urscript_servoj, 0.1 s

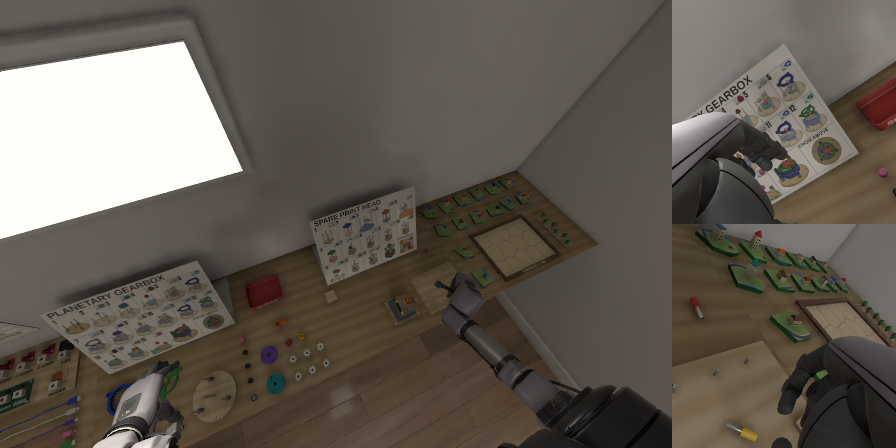R joints -24 27 81 -16 -49 92, 258 -553 48, 0 0 -100, 36 -93 0, 9, tips 15 30 108, 22 63 110, 5 43 74, -11 40 66, -27 37 60. L joints -19 19 133 11 -76 13, 369 320 271, 0 0 -100, -100 0 0, 96, tips 15 12 123, 26 -105 124, 5 -106 125, -16 -106 122, -40 -102 103. Torso joints 763. Base. Head -28 58. Camera 221 -32 961, 47 -25 -85, -47 -88 0
servoj([-0.4225, 0.4716, 1.4093, -0.2812, -0.8595, 1.6014]) # right
rq_move(232) # right
set_thumb([0.015, 0.030, 0.108]) # right
set_index([0.022, 0.063, 0.110]) # right
set_middle([0.005, 0.043, 0.074]) # right
set_ring([-0.011, 0.040, 0.066]) # right
set_little([-0.027, 0.037, 0.060]) # right
servoj([-0.3321, 0.3340, 2.3261, 0.1899, -1.3264, 0.2337]) # left
rq_move(0) # left
set_thumb([0.015, 0.012, 0.123]) # left
set_index([0.026, -0.105, 0.124]) # left
set_middle([0.005, -0.106, 0.125]) # left
set_ring([-0.016, -0.106, 0.122]) # left
set_little([-0.040, -0.102, 0.103]) # left
set_torso([0.763])
set_base([0.000, 0.000, 0.0000])
set_head([-0.4879, 1.0125])

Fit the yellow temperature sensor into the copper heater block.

servoj([-0.3737, 0.4410, 1.3481, -0.3046, -0.8751, 1.6359]) # right
set_ring([-0.011, 0.040, 0.067]) # right
set_little([-0.027, 0.038, 0.060]) # right
set_base([0.000, 0.000, 0.0002])
